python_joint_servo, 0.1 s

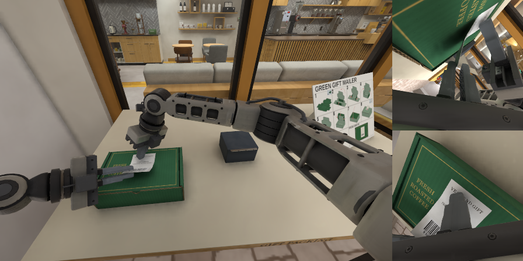R joints 79 16 -80 79 85 -70 27, 509 42 93, 9 41 -91, 56 -77 -29, 0. L joints 67 62 -87 116 127 -20 64, 425 71 119, 27 -89 -38, 63 -14 77, 8. Torso joints 345. Base. Head -18 37. Camera 122 -27 453, 76 -25 -60, -31 -95 0
right.servo_j([1.371, 0.284, -1.398, 1.381, 1.486, -1.229, 0.475])
right.gripper.move(0.000)
left.servo_j([1.165, 1.089, -1.520, 2.030, 2.218, -0.355, 1.121])
left.gripper.move(0.008)
torso.move(0.345)
base.move(0.000, 0.000, 0.000)
head.move(-0.315, 0.642)

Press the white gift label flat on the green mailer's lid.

right.servo_j([1.368, 0.283, -1.400, 1.380, 1.485, -1.226, 0.474])
left.servo_j([1.163, 1.089, -1.518, 2.028, 2.220, -0.357, 1.120])
left.gripper.move(0.015)
head.move(-0.313, 0.642)
